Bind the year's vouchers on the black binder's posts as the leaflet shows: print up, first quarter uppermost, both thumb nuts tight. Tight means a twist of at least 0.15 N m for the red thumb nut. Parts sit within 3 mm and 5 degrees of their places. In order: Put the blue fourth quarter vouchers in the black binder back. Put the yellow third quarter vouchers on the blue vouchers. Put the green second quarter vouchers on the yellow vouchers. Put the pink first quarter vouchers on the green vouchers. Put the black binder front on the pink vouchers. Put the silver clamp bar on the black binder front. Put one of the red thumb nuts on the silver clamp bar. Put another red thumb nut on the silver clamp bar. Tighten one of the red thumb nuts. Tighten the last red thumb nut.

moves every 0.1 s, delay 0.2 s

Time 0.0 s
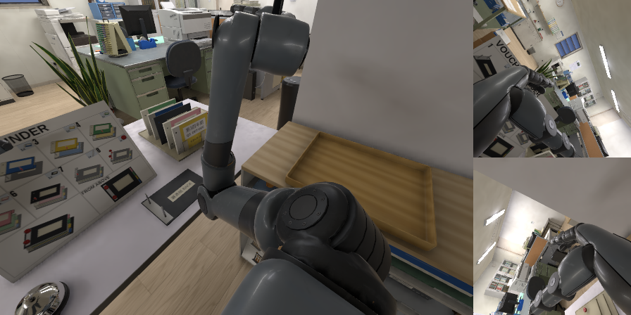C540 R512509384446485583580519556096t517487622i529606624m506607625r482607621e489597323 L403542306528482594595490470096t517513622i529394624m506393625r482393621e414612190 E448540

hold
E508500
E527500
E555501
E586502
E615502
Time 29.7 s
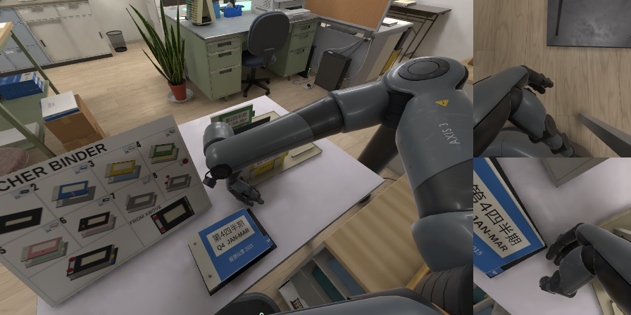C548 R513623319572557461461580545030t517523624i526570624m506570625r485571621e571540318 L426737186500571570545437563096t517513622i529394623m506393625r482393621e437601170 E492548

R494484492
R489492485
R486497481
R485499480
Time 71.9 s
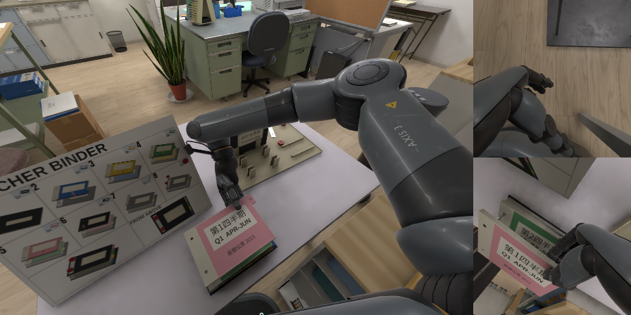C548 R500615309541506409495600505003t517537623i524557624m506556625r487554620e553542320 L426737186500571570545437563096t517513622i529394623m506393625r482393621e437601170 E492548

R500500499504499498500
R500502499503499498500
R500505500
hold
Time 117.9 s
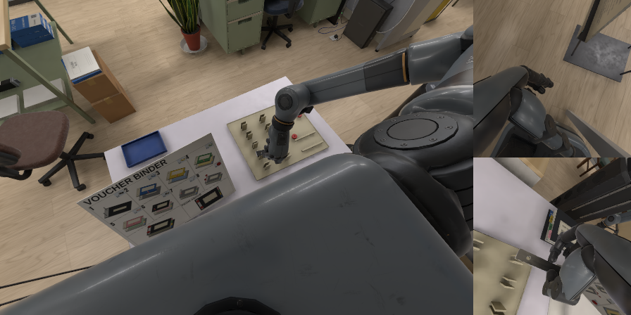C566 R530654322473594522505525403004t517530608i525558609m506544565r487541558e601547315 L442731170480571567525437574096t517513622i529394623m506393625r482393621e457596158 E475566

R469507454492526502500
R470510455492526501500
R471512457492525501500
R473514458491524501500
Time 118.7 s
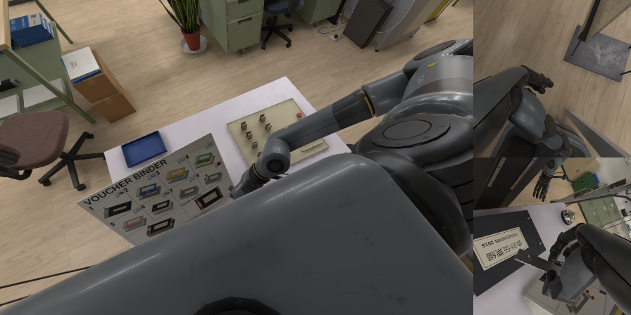C566 R505663284487597518435505424004t517530608i525558609m506544565r487541558e593566319 L442731170480571567525437574096t517513622i529394623m506393625r482393621e457596158 E475566

R480523467490525497500e506552450
R482525470490525496500e509551434
R488521477493520496500e507537439
R496511488497510498500e504517466
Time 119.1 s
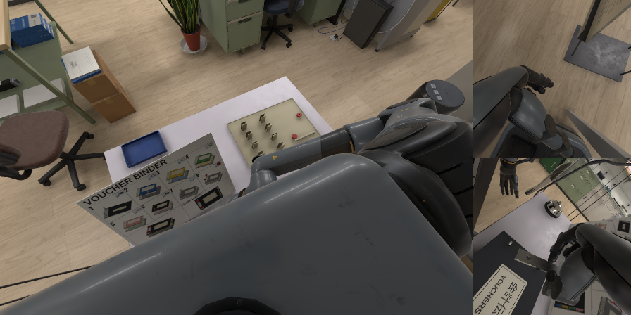C566 R496673267496600506411499454004t517530608i525558609m506544565r487541558e593589304 L442731170480571567525437574096t517513622i529394623m506393625r482393621e457596158 E475566

Re502504489
hold
R500500501
hold
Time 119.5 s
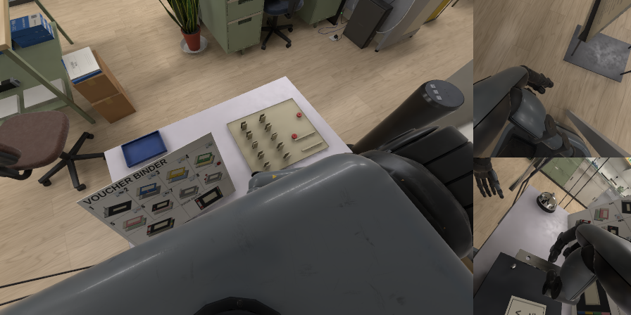C566 R493679260500600500404500471004t517530608i525558609m506544565r487541558e595599288 L442731170480571567525437574096t517513622i529394623m506393625r482393621e457596158 E475566

hold
hold
R501499500
hold
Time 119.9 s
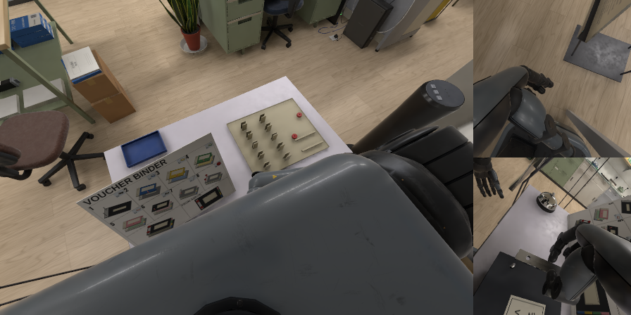C566 R493679260500600500404500471005t517530608i525558609m506544565r487541558e595599288 L442731170480571567525437574096t517513622i529394623m506393625r482393621e457595158 E475566

R500500500
hold
R500500499
R503503498500499496500
R506507497500499493500t500504499m500501500r500501499e497506492
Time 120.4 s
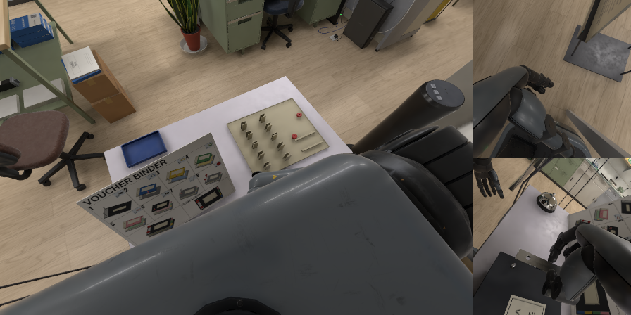C566 R493679260500600500404500471005t517530608i525558609m506544565r487541558e596599288 L442731170480571567525437574096t517513622i529394623m506393625r482393621e457595158 E475566

R505508497500500494500e498506488
R503507497500500496500e498505490
R502505499e499503494
R501502500500500499500e500501498
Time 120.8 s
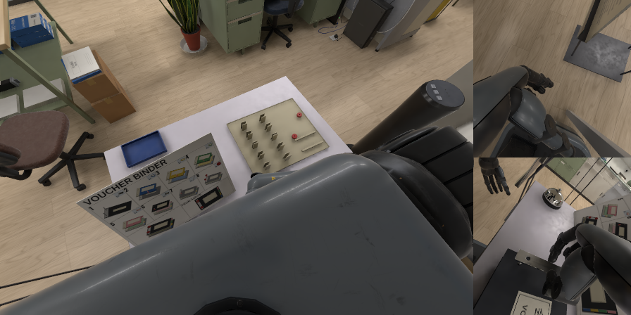C566 R495681259507600500405507470005t517530608i525558609m506545565r487542558e595601285 L442731170480571567525437574096t517513622i529394623m506393625r482393621e457596158 E475566

Re500501499
hold
hold
R499501500500500498500
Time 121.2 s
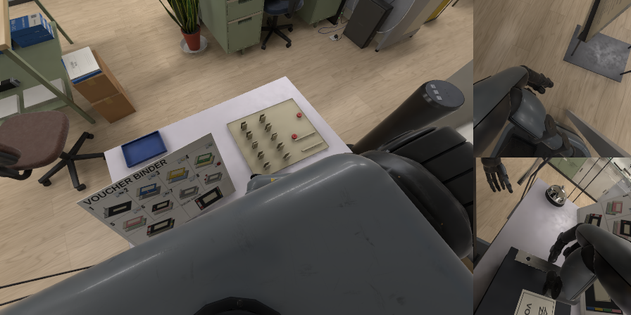C566 R496682259509600500405509470005t517530608i525558609m506545565r487542557e595602283 L442731170480571567525437574096t517513622i529394623m506393625r482393621e457596158 E475566

R499502500499500497500e496505493
R499503500499500497500e497505490
R500505500e498504491
R500505500500500499500e498503494
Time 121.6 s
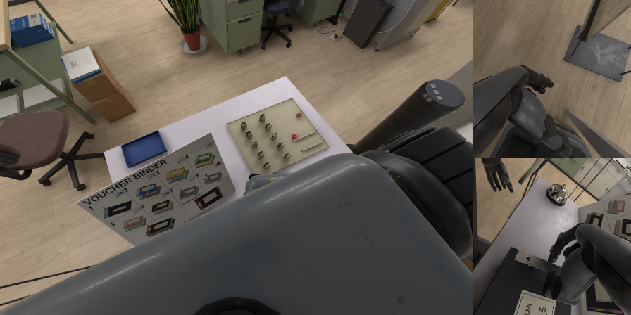C566 R496683259512599499405511470005t517530608i525558609m506545565r487542557e594603282 L442731170480571567525437574096t517513622i529394623m506393625r482393621e457596158 E475566

R500505500
R500506500
R501508500
R501508501
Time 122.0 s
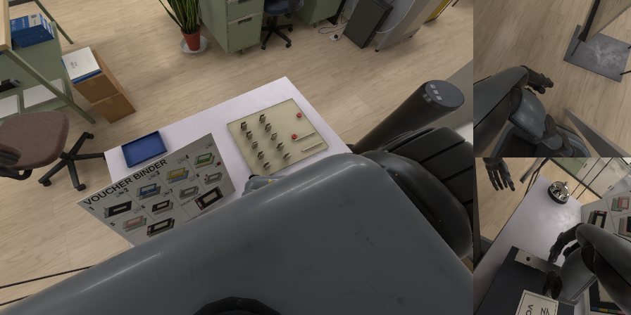C566 R496685259513599499406512470005t517529608i525558609m506545565r487542557e593604279 L441731170480571567525437574096t517513622i529394623m506393625r482393621e457596158 E475566

Rt501504499
Rt501504499i500499500
hold
hold
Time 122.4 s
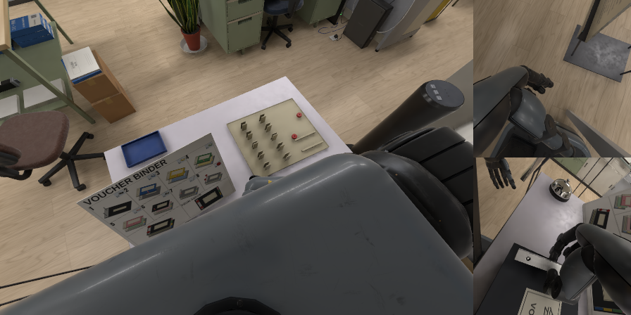C566 R496687259514599499406513470001t517532607i525554607m506545565r487542557e592605279 L441731170480571567525437574096t517513622i529394623m506393625r482393621e457596158 E475566

R499496500
R499491499
R499489499t500503500i500498500
R500489500t500502500
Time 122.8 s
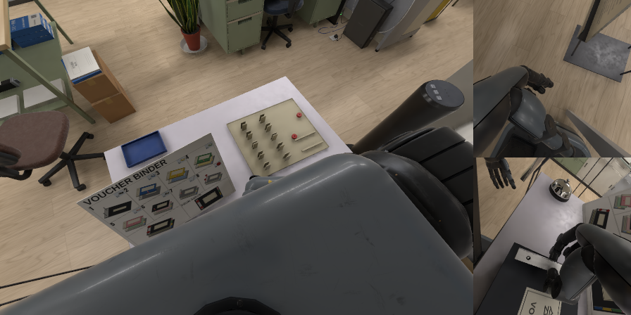C566 R496686259514599499406513470000t518533607i525554607m506545565r487542557e593604279 L442731170480571567525437574096t517513622i529394623m506393625r482393621e457596158 E475566

R500493500t500502500i500498500
Rt500502500i500498500
Rt500503501i500498501m500499510r500498509
Rt500503501
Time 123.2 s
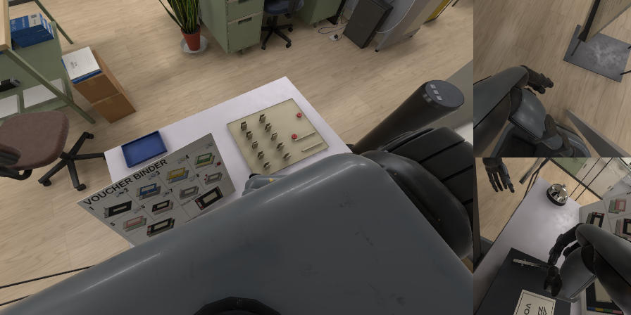C566 R496682258513599499406512470000t518537606i524552607m506545565r487542557e594604279 L442731170480571567525437574096t517513622i529394623m506393625r482393621e457596158 E475566

Rt500504501i500499501
Rt500504500
Rt500502499i500497499m500500499
Rm500500497r500500498
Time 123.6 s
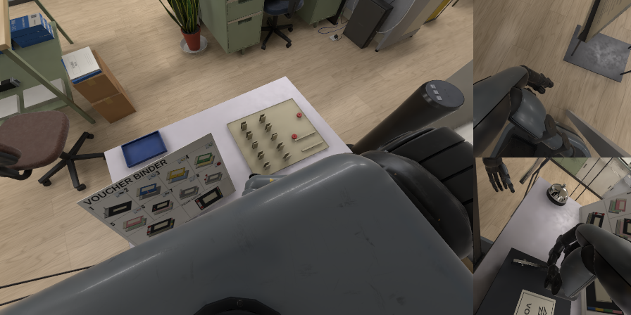C566 R496682258514599499406513470000t518539608i524551609m506544575r487540566e594604279 L442731170480571567525437574096t517513622i529394623m506393625r482393621e457596158 E475566

R500500500500500502500t500499499i500500499m500500498
R500499500500500504500t500494500i501508500m500500499r500500499
R501499500501499506500t500490500i501514500m500500502r500500502
R501499500501499506500t500490500i501513500
